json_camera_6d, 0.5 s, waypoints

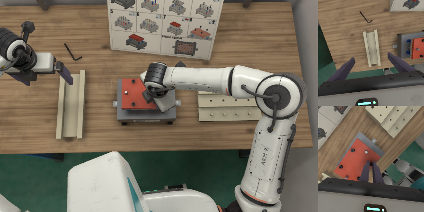R -5 -10 977, -1 25 97, 53 82 -21, 12. L -357 -81 913, -1 25 97, 100 -2 1, 128. Base. Camera 1104, 1 -25 -97
{"right": {"position": [-0.005, -0.010, 0.977], "rotation": [0.851, -0.508, 0.137, 0.526, 0.824, -0.210], "gripper": 0.012}, "left": {"position": [-0.357, -0.081, 0.913], "rotation": [-0.021, -0.969, 0.245, 1.000, -0.019, 0.011], "gripper": 0.128}, "base": [0.000, 0.000, 0.000]}

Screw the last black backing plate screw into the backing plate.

{"right": {"position": [-0.005, -0.010, 0.977], "rotation": [0.973, -0.220, 0.064, 0.229, 0.943, -0.242], "gripper": 0.027}, "left": {"position": [-0.357, -0.081, 0.913], "rotation": [-0.021, -0.969, 0.245, 1.000, -0.019, 0.011], "gripper": 0.128}, "base": [0.000, 0.000, 0.000]}
